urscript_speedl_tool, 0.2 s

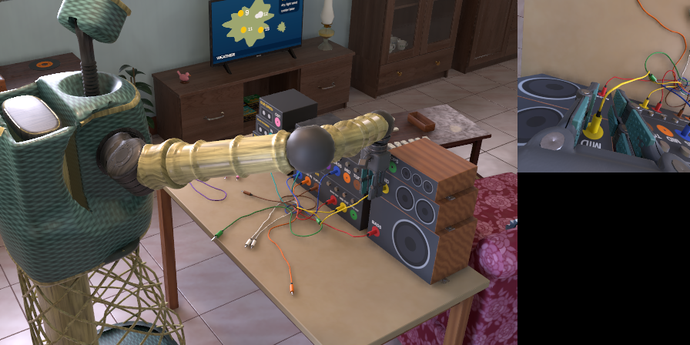R 367 1109 1732, -1 100 -1, -55 0 84, 28. Base. Camera 1350, 1 52 86, 100 -1 0

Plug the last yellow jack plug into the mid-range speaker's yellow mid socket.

speedl(in_tool([0.001, -0.004, -0.002, 0.00, 0.00, 0.00]), a=5)
rq_move(187)
set_base([0.000, 0.000, 0.00])
